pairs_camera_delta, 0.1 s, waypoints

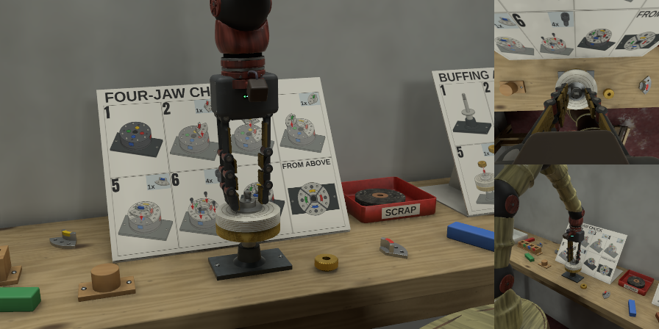R 1 42 835, 3 97 26, 96 -10 26, 37. Camera 381, -3 -97 -26

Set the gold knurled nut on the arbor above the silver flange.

position x=+0 y=-1 z=-1 rotation rx=+0.1 ry=-0.5 rz=-0.2 grip=+3
